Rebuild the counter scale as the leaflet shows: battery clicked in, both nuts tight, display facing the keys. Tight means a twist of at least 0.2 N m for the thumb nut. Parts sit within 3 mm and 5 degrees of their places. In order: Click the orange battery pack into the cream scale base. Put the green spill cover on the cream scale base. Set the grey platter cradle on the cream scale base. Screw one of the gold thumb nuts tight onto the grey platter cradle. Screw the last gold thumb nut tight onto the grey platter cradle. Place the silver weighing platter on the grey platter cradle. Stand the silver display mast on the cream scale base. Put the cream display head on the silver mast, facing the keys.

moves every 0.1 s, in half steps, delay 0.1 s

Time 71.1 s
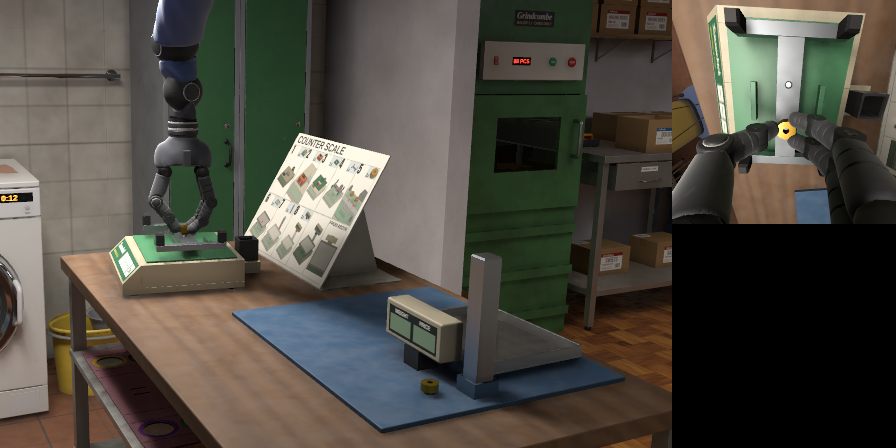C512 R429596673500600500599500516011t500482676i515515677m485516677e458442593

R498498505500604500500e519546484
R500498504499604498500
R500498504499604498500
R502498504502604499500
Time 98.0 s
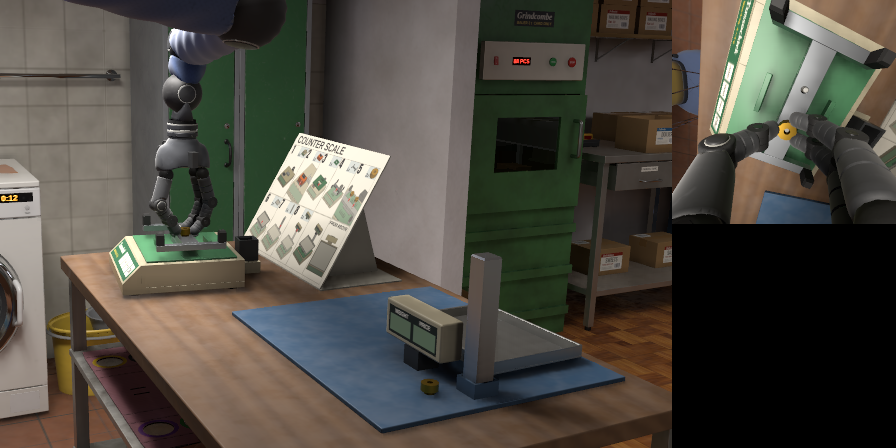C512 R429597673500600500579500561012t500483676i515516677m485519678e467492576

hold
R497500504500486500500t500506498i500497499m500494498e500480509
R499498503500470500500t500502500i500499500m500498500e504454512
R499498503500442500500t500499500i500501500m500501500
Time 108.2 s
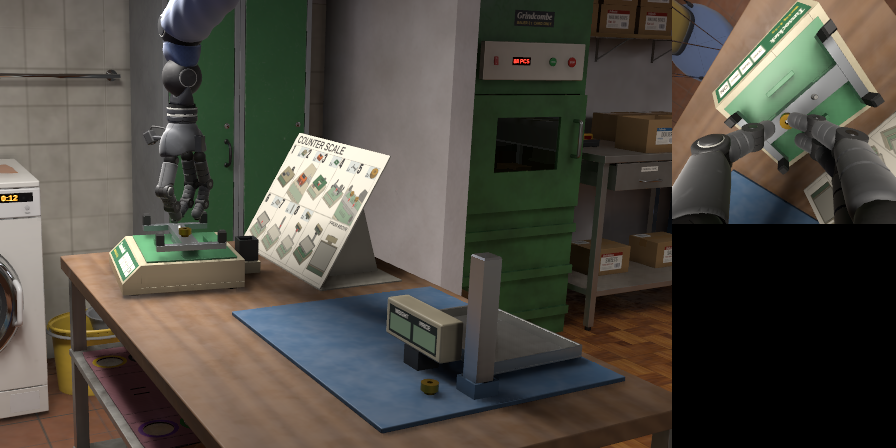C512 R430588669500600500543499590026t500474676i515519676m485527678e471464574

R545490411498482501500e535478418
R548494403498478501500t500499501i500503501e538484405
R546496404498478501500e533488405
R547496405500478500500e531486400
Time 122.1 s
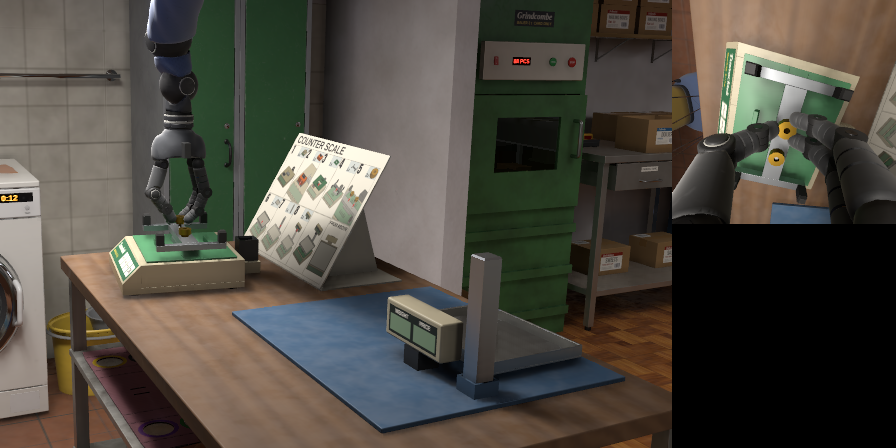C512 R424594686500600500586500552011t500483676i515516677m485516678e449440603

R496506500
R498506501e495504507
R498508501
R497508499
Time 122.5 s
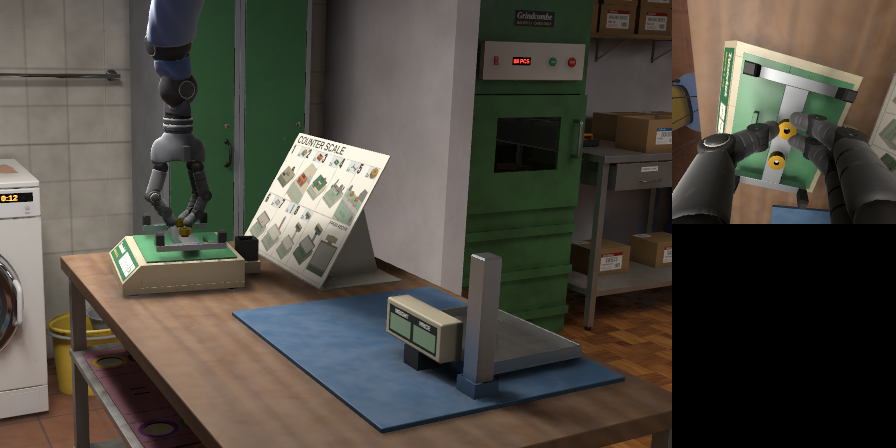C512 R424596686500600500586500552011t500483676i515516677m485516677e448440604

R497496499
hold
hold
hold
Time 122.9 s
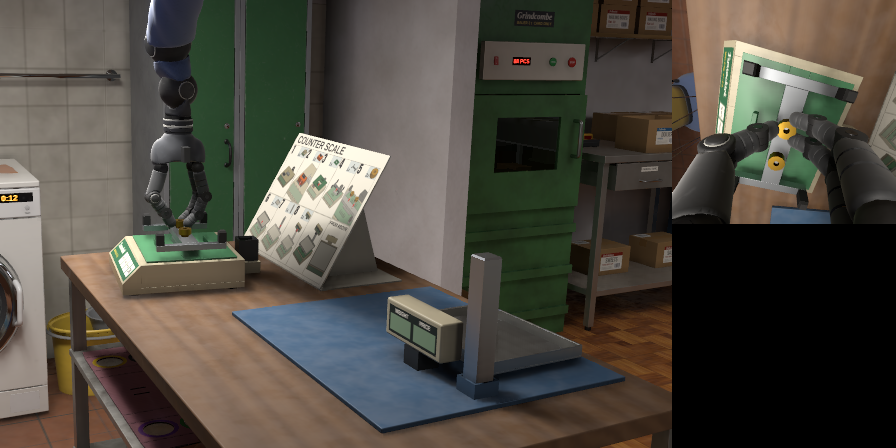C512 R424596686500600500586500552011t500483676i515516677m485516677e448440604

hold
hold
R497498499500520500500
R496498502500544500500
R496498502500572500500
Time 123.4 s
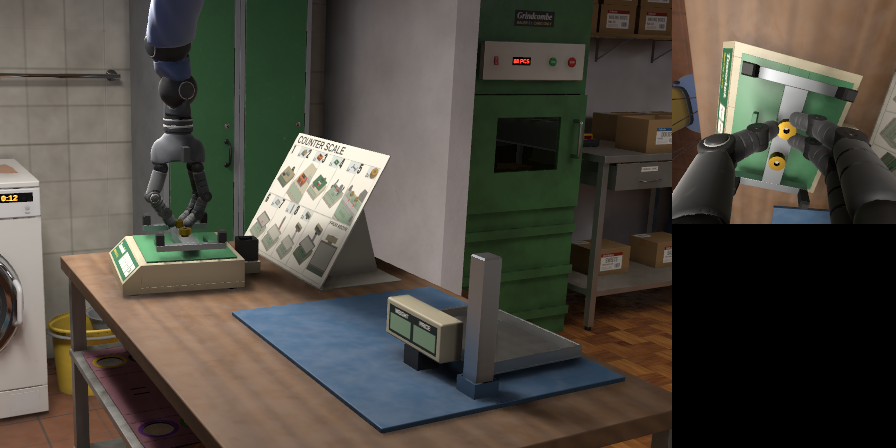C512 R424596686500600500588500547011t500483676i515516677m485516677e449441604

R497498504498596501500
R497498504498608501500
R497498504500608500500
R499500503499606498500
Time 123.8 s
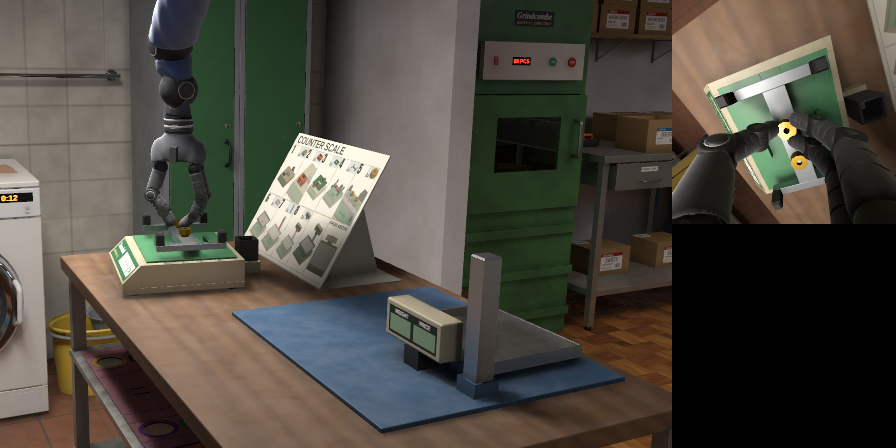C512 R424596687499600500599501484011t500482676i515516677m485516677e454450600

R500498504499606498500
R500498504500604500500
R501500502500604500500
R501500502500604500500
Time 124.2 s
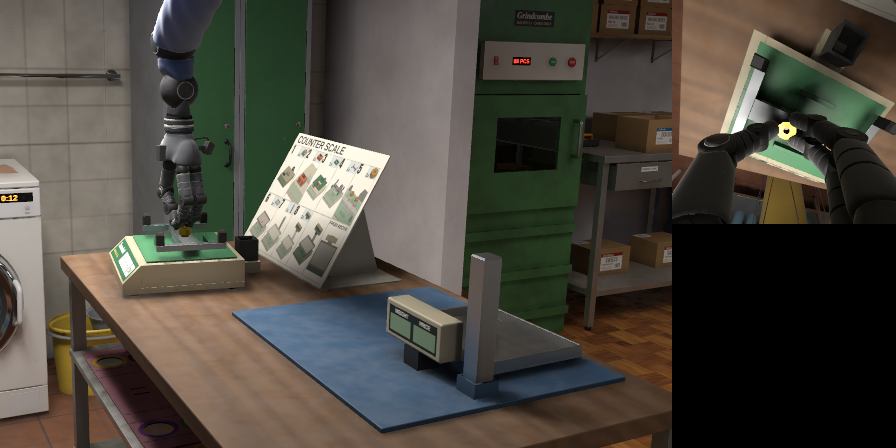C512 R424596688499600500551501414011t500483676i515516677m485516677e459464595

R501500502499604498500e506544490
R501500502499604498500
R502500499499602498500
R502500499500602500500
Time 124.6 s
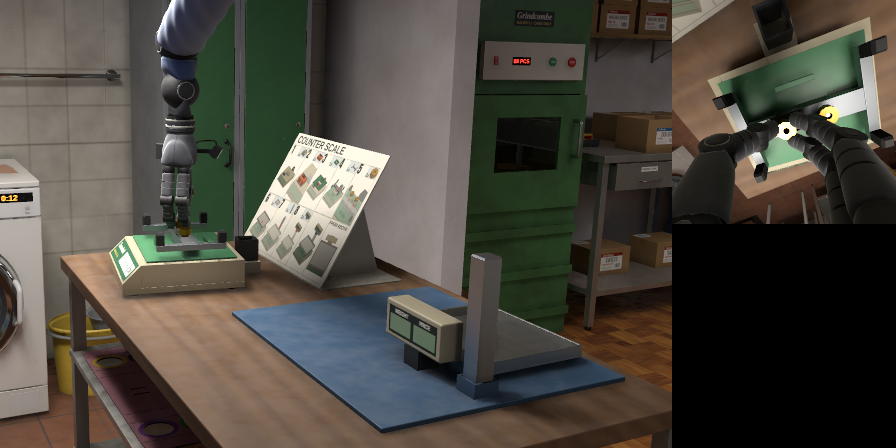C512 R425596688500600500476500403011t500483676i515516677m485516677e461473592

R501500497498602501500
R501500497497600499500e499538494
R499500498499598498500
R498500496499598498500
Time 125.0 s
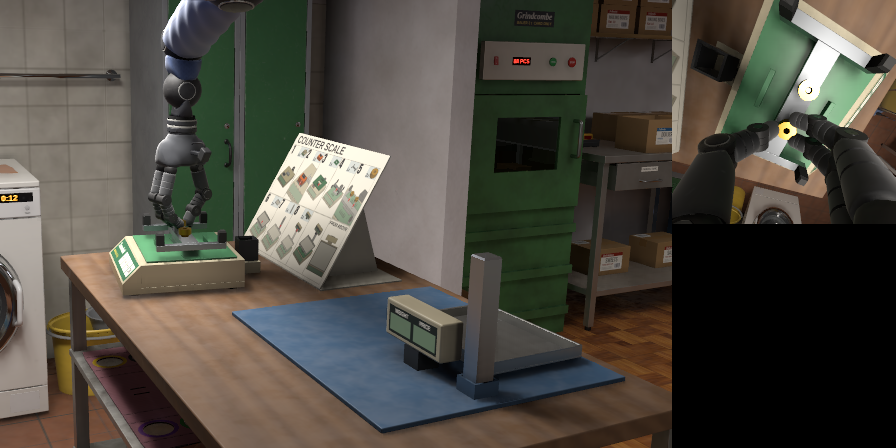C512 R425596687499600500422499438011t500483676i515516677m485516678e461479590

R498500496499600498500
R498500496499598498500e498534496
R496500496500598500500
R496500496500598500500
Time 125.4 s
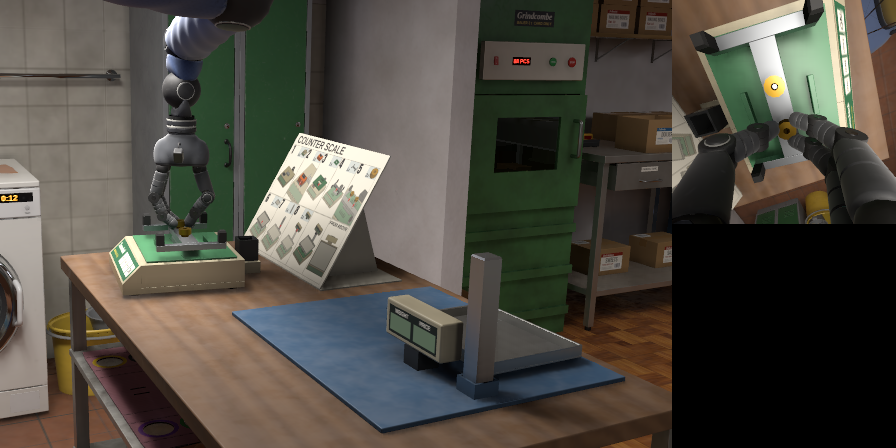C512 R425596687500600500401500515010t500483676i515516677m485516678e462488587

R494500496497600499500e495528498
R494500496497598499500
R492500497497598499500e494524501
R492500497500596500500e496514502
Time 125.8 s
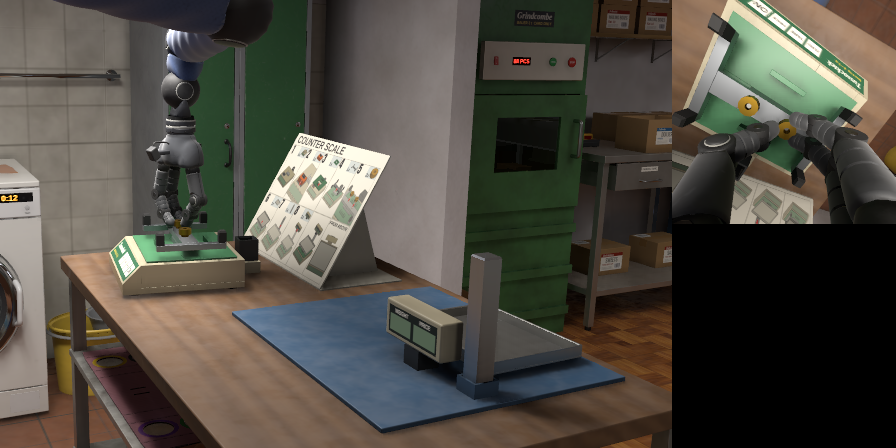C512 R425596686500600500437500578010t500483676i515516677m485516678e462494586

R492500497500596500500e497504504
R491500500498594501500e496500506
R491500500498594501500e496500506
R491500500499594498500e495506507
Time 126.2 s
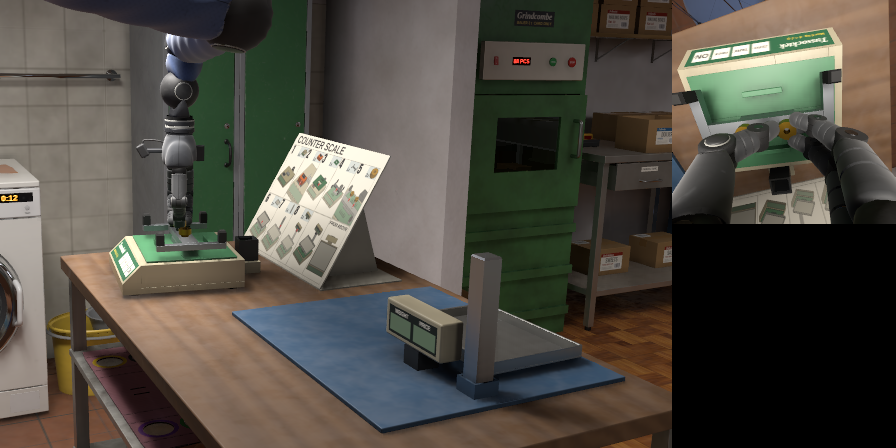C512 R425596686499600500503500600010t500483676i515516677m485516678e462494586

R492500502499594498500e495504507
R490500503498594501500e495504507
R490500503498594501500e496502504
R493500504500578500500e497502504
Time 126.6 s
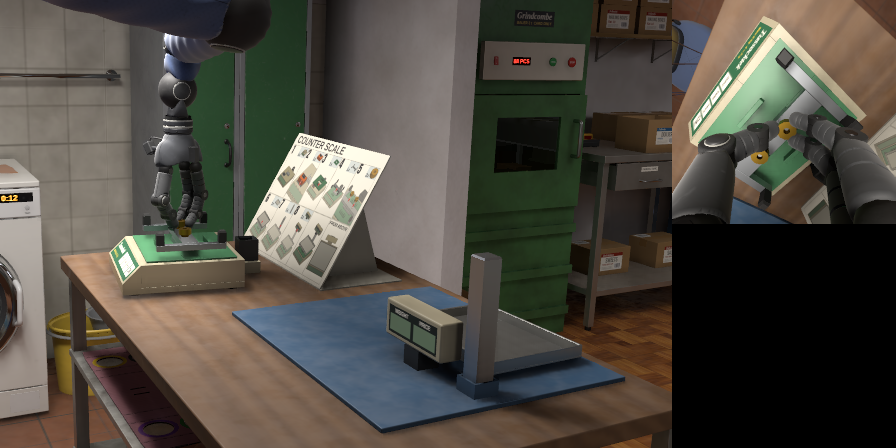C512 R424596686500600500567500574010t500483676i515516677m485516678e461494587

R492500502500540500500
R494500501
hold
hold
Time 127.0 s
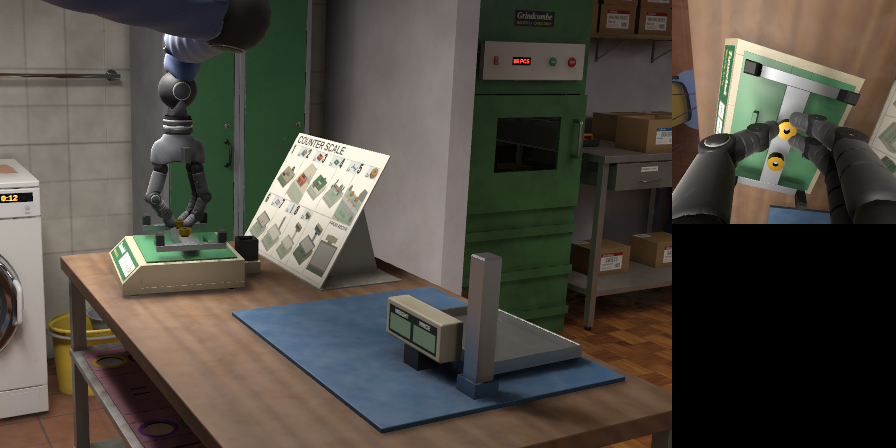C512 R424596687500600500584500554010t500483676i515516677m485516678e461494587

R495500503500488500500t500512495i500491497m500490496e499482507
R496500502500472500500t500501500i500499500m500499500e503456510
R498498501500440500500t500499500i500501500m500501500
R499498503501414502500t500498500i500502500m500503500
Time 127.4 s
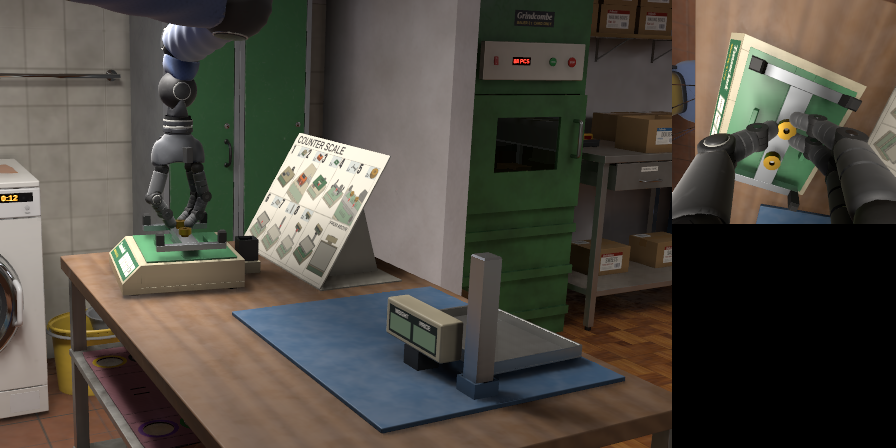C512 R424596686500600500570500571014t500481677i515517677m485517678e461487589

R499496503501402502500t500497500i500503500m500504500e501466506
R500496500500400500500t500494500i500507500m500506500
R500494500500400500500t500494499i500506500m500506500
R498496501501402502500m500504500e499466507
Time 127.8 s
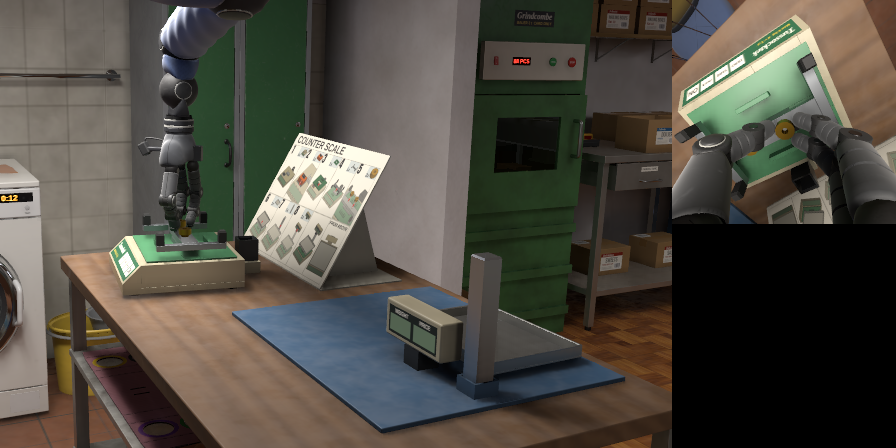C512 R424596687500600500505500600026t500475677i515523677m485523678e461480590

R497496499501400502500t500499500i500502501
R498496501502400499500
R498498501502402499500e495464512
R498496501500400500500
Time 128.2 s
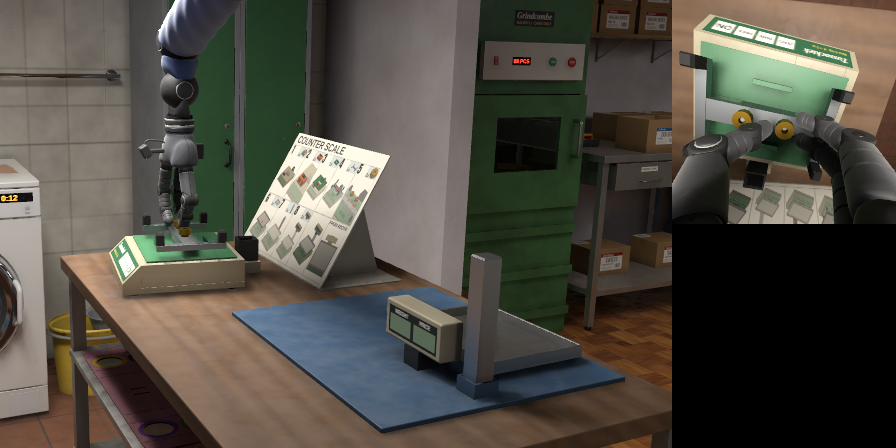C512 R425596687500600500444500583029t500473676i515525678m485525678e461474591

R498496501500398500500
R498498501500402500500
R498498501500408500500e489464514
R498496501500412500500
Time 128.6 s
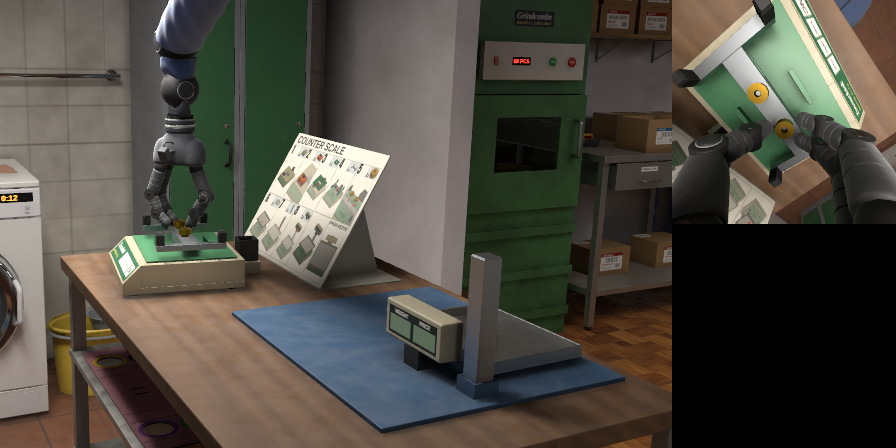C512 R425596687500600500403500524029t500474676i515525678m485525678e460466594

R498496501500410500500e492480511
R497496504500402500500
R497498504500398500500e486462516
R496500502503396501500
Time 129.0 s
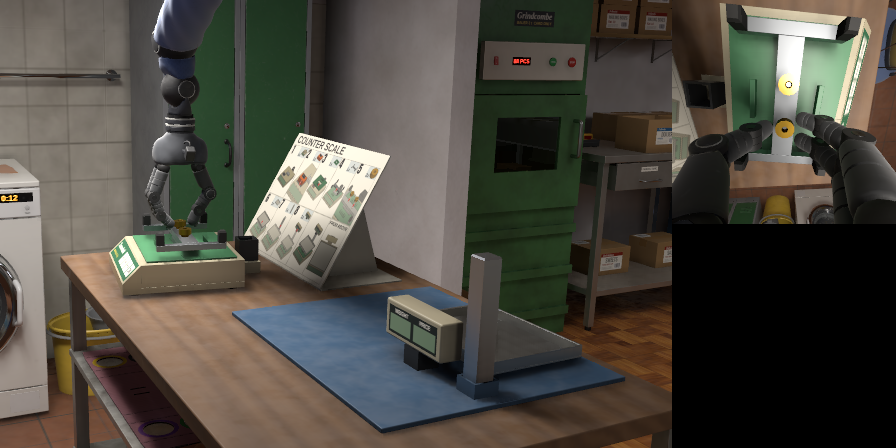C512 R425596687500600500415500447029t500474676i515525678m485525678e456456598

R496496500503396501500
R496496500500394500500e474452524
R496496502500392500500
R495496503500392500500
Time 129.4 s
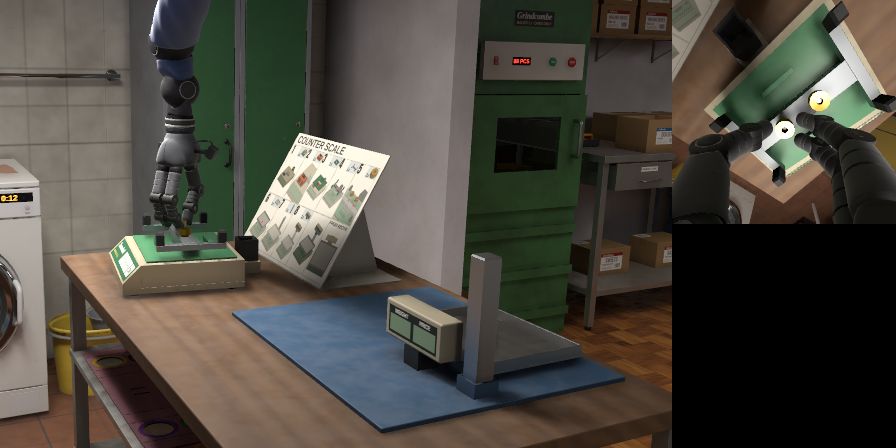C512 R425596687500600500478500402029t500474676i515525678m485525678e451445602

R497498499502392499500e468456525
R496498500503392501500
R497496499501392502500
R496496497500392500500
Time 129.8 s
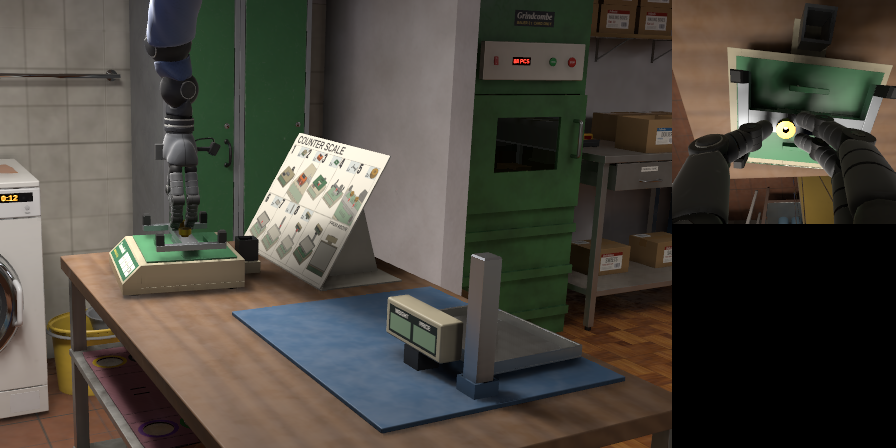C512 R424596687500600500555500417029t500474676i515525678m485525678e444435607

R497496499502392499500e453458532
R496498500500390500500
R497498499500388500500
R499498498501394502500
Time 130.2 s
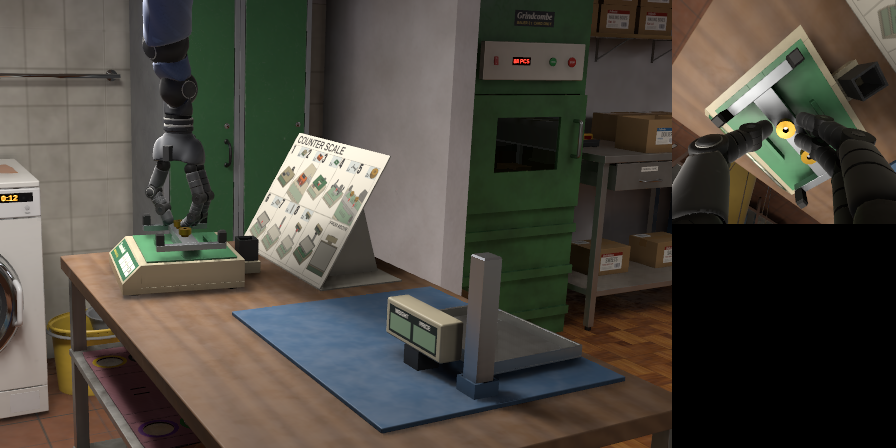C512 R424596687500600500599500484029t500474676i515525678m485525678e433426614

R499498498501402502500
R499498498502430499500e481492512
R499498498502464499500e506510499
R499498498500488500500
